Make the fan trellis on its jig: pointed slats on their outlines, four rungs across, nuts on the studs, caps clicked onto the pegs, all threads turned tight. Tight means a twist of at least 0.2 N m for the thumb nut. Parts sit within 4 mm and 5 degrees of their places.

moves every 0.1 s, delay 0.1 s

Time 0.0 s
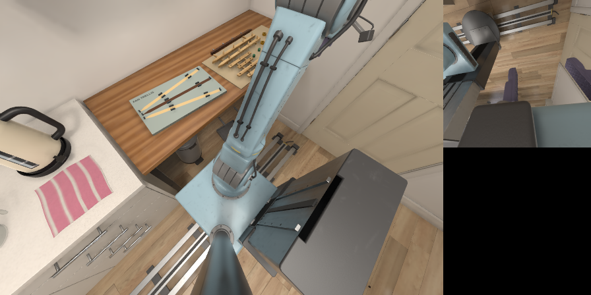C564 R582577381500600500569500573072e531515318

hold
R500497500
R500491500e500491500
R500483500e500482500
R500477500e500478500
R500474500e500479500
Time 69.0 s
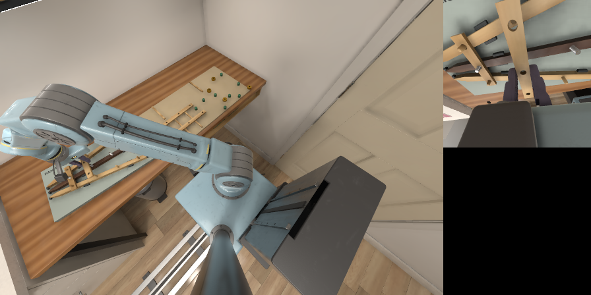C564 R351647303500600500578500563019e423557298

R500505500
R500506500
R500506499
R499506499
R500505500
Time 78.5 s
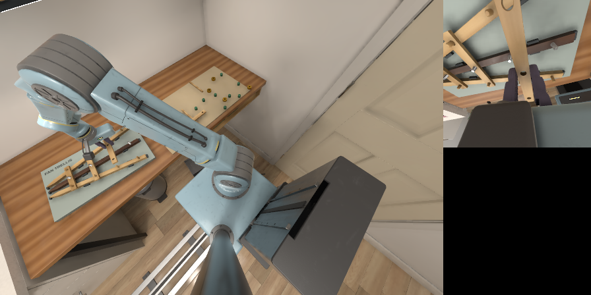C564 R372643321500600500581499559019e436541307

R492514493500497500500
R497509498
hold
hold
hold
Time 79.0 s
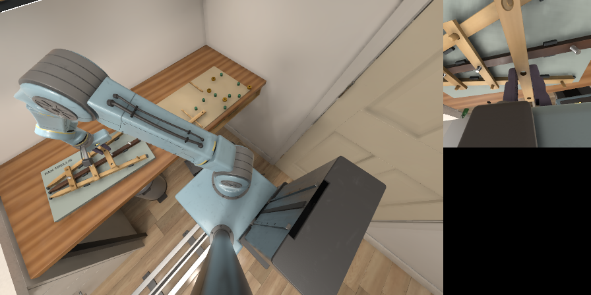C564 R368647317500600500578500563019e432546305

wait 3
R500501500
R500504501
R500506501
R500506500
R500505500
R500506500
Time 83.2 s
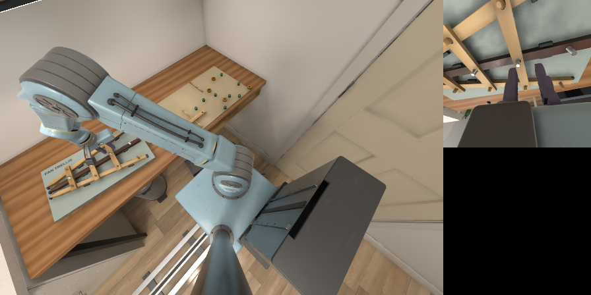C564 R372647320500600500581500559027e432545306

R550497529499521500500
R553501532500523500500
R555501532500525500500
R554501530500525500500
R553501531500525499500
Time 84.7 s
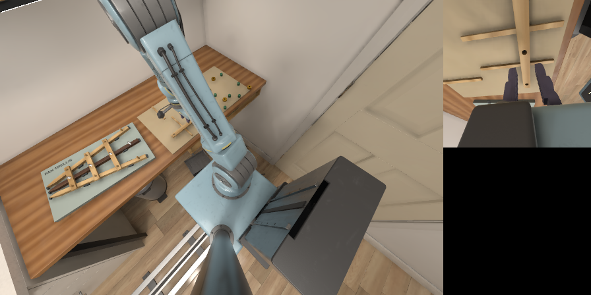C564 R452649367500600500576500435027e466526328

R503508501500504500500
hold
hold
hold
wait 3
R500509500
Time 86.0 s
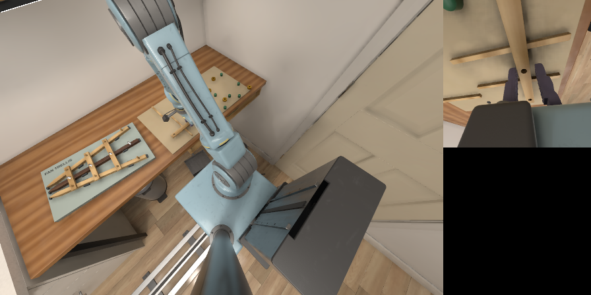C564 R454659367500600500572500431027e463533337

R501500499
R500500499500500500473
R500500500
hold
hold
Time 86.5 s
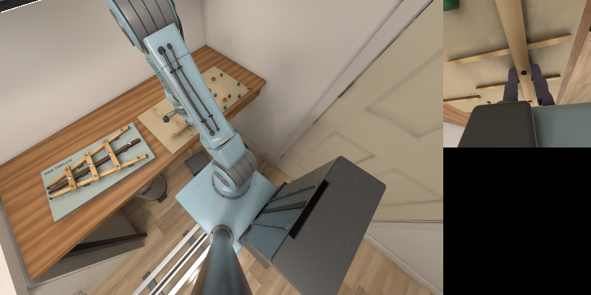C564 R454659367500600500572500431020e463533337

hold
hold
R500494500
R500486500
R500477499500499500500
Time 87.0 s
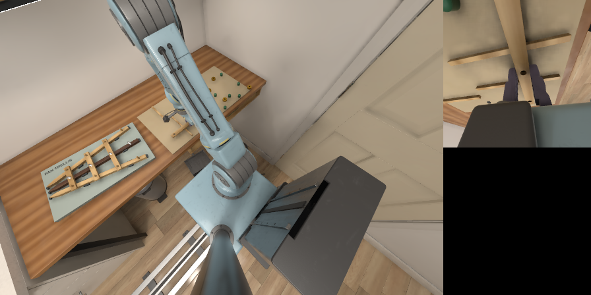C564 R454658367500600500572500431019e464532336

R498470499500496500500
R488464494500489500500
R476465488500482500500
R463477481500476500500
R454493477500473500500
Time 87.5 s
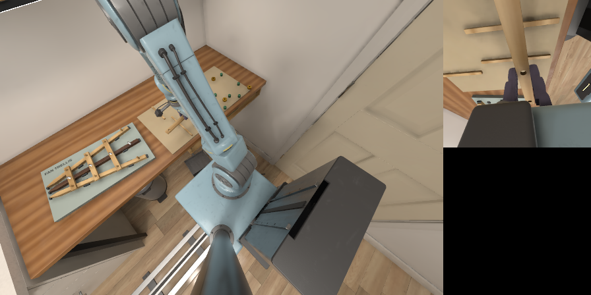C564 R449642364500600500582500443019e468523323

R450501475500471500500
R449501474500470500500
R451501475500471500500
R449502475500470500500
R450502474500471500500
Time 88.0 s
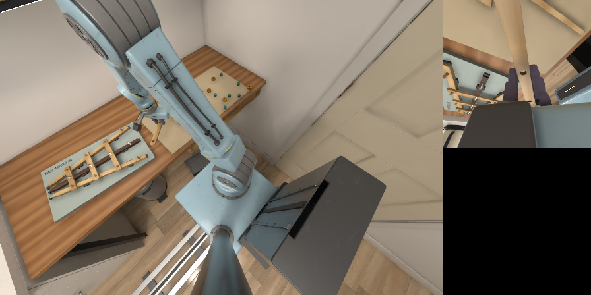C564 R422640350501600500600499495019e459525316

R450501474500470500500
R452501476499471501500
R454502477499472501500
R461505481500477500500
R469509484500483500500
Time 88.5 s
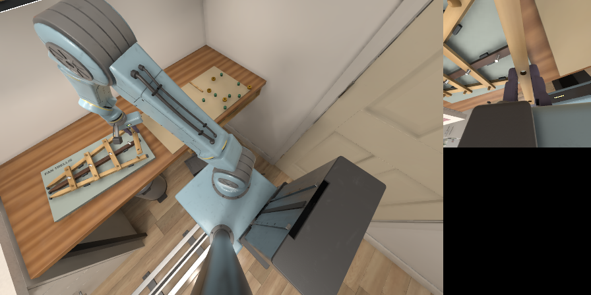C564 R395641337501600499587500549019e448532313

R482513490500491501500
R492513495500497501500
R497508499
R499503500500500500500
hold
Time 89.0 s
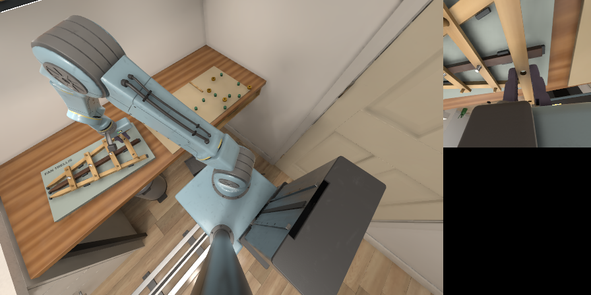C564 R386647332500600500578500563019e441538313

hold
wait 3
R500501500
R500503500
R500505500
R500506500
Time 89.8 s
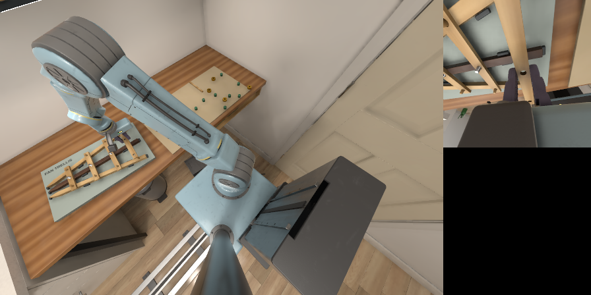C564 R386647332500600500578500563019e441539313

R500506500
R500506500
R500506500
R500506500
R500505500
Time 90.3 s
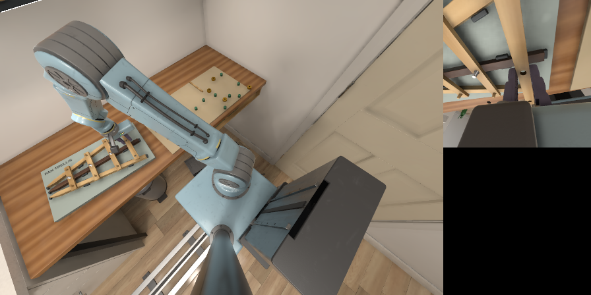C564 R386651332500600500578500563019e439540314

R500505500
R500506500
R500506500
R500505500
R500505500
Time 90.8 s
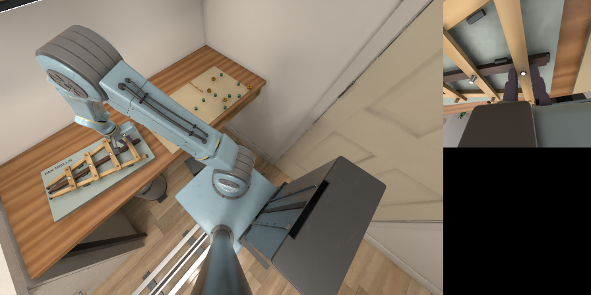C564 R386654332500600500578500563019e438542314

R500506500
R500506500
hold
hold
R500501500500499500510
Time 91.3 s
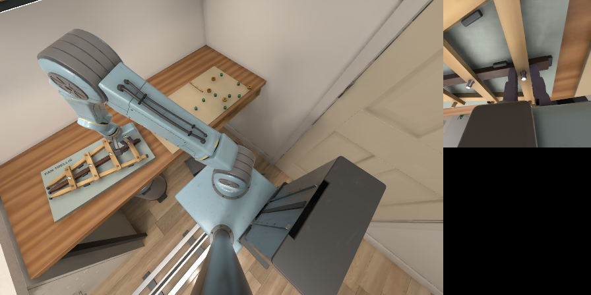C564 R386656332500600500578500563019e436543315

R500501500500499500508
hold
hold
R499501500
R498500499
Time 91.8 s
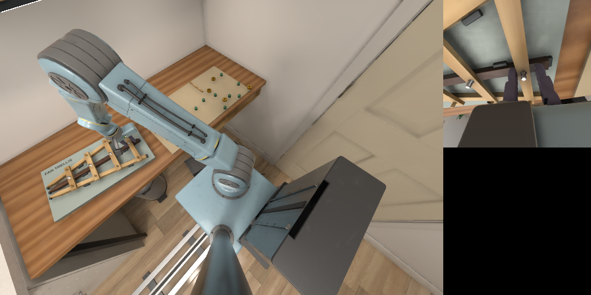C564 R386656332500600500578500563027e436543315

R497495499
R499485499
R504476503
R513474512500497500500
R524479523500494500506
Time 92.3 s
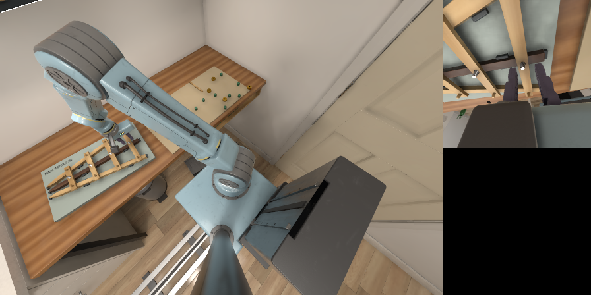C564 R387649332500600500577500564027e439540314

R537490535500490500500
R545498542500486500500
R547501544500484500500
R546501544500484500500
R547501544500484500500
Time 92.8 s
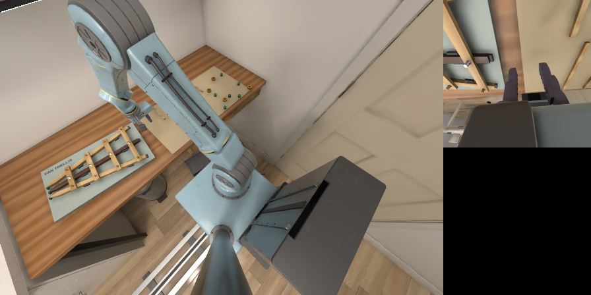C564 R408645353500600500560500580033e454533326

R547501544500484500500
R547500544500484500500
R546501544500484500500
R548501545500483500500
R547501544500484500500
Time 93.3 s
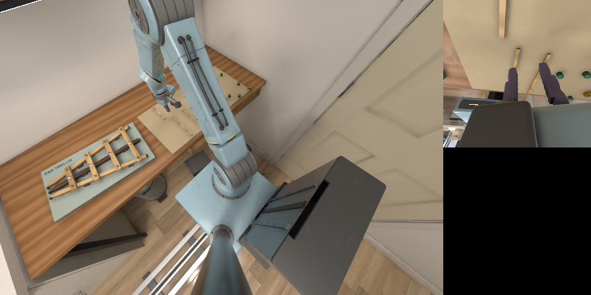C564 R434646378500600500532500595033e471531341

R546501543500484500500
R547501544500483500500
R547501544501484500500
R546501544501484500500
R545501543500484500500
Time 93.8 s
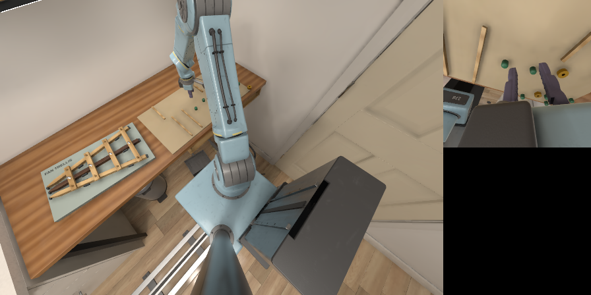C564 R460646403500600500502500600033e490535355

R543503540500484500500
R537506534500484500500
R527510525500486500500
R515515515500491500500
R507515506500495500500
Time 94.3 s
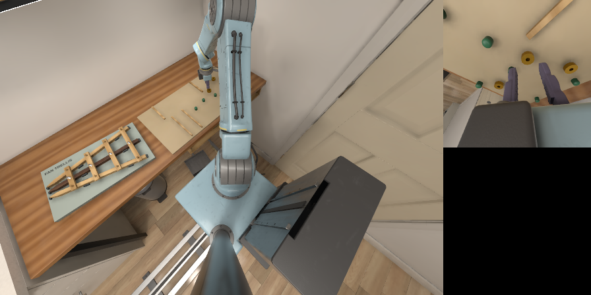C564 R479650421500600500474500596033e505542366

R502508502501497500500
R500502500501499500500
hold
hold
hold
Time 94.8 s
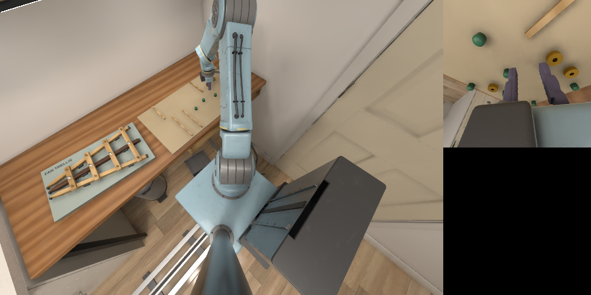C564 R480653422500600500470500595033e506545368

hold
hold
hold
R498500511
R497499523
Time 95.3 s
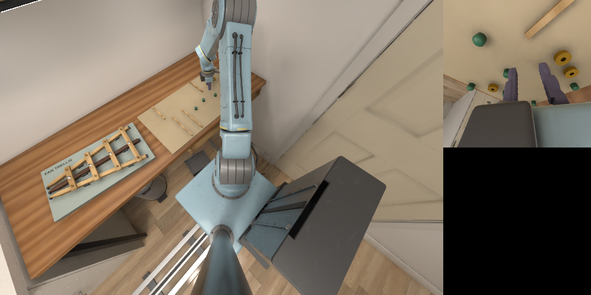C564 R480653422500600500470500596033e506545368

R496500527
R496500525
R497500519
R498500513
R499500507
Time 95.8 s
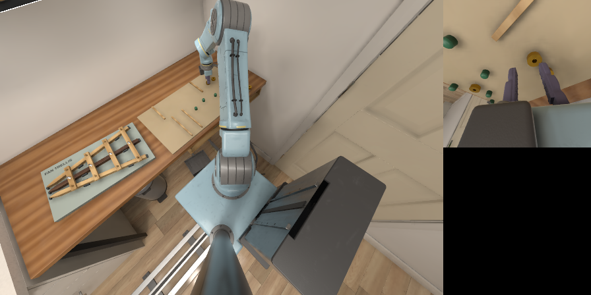C564 R478653435500600500471500596033e505553374

hold
hold
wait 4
R500506505500499500500
R499513509
R499520507
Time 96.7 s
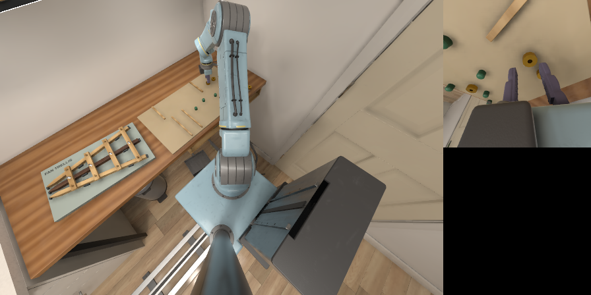C564 R478653437500600500470500595033e505555375

R499519503
R500512501
R500505501
R500501501
hold
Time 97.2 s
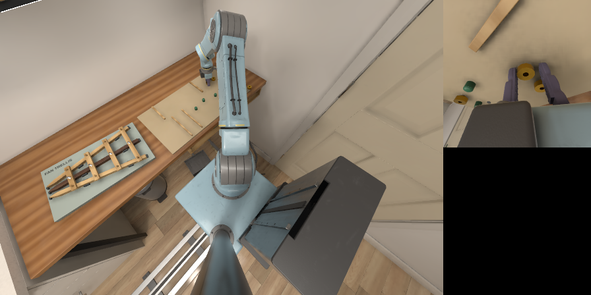C564 R478661439500600500470500595033e504561379

hold
R500499500500500500467
hold
hold
hold
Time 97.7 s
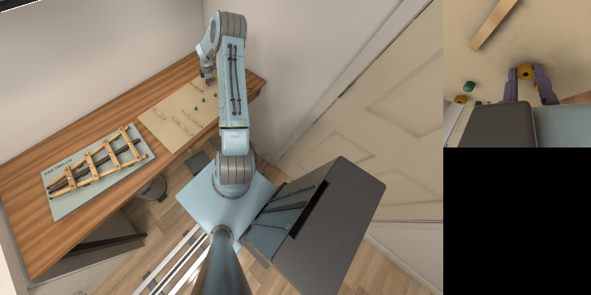C564 R478661439500600500470500595026e504561379

hold
hold
R500491500
R500480500500499500500
R498470498500497500500
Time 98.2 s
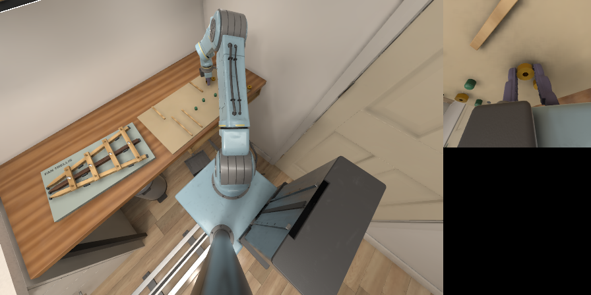C564 R478658439500600500469500595025e504560378

R495465494500496500500
R482469481500492500500e498476484
R468479467500488500500
R460489460500486499500
R458497457500485500500
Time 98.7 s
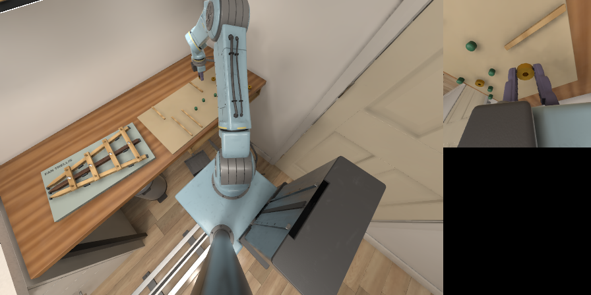C564 R468643429500600501455499589025e503548370

R457501455499485500500
R458501456499485500500
R457501455500485500500
R457501456500485500500
R457501455500485500500
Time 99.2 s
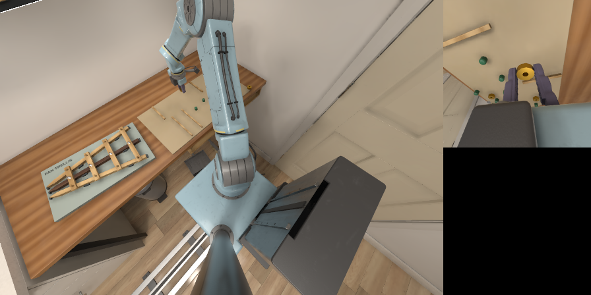C564 R444644404500600500432500573025e491540362

R457501455500485500500
R457500456500485500500
R457500457499485500500
R457501455499485500500
R458501456500485500500
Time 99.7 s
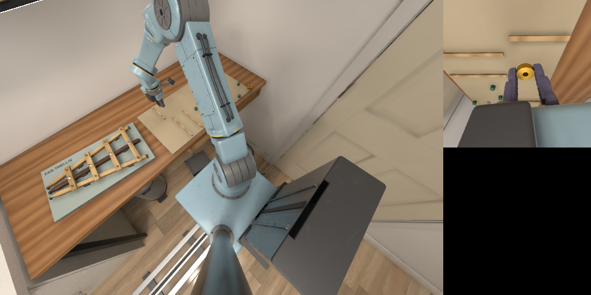C564 R421644379500600500413500550025e477538354

R457501456500485501500
R456501455500485501500
R458501456500485500500
R458500456500485500500
R457500456500485500500
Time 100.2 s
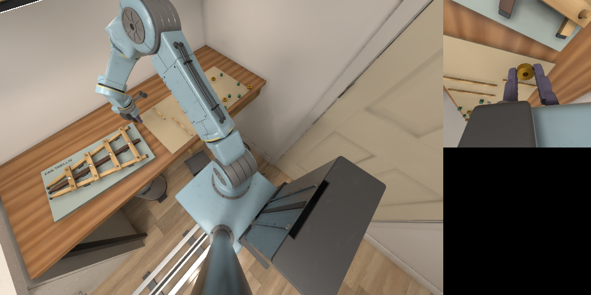C564 R397645354500600500403500523025e461540346

R458501457500486500500
R457501456500485501500
R457501455500485501500
R457500455500485500500
R457500456500485500500
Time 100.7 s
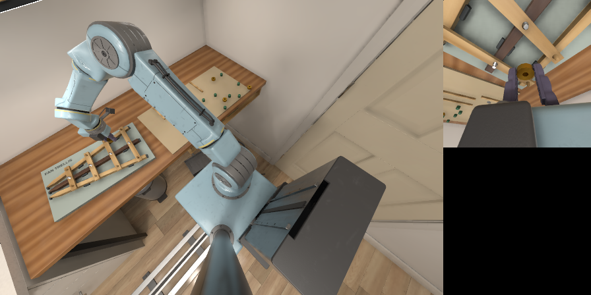C564 R374645330500600500400500494025e444548337

R458501457500485500500e469525479
R458501456500485500500
R458501456500485501500
R460500458500485501500
R465501464500485500500
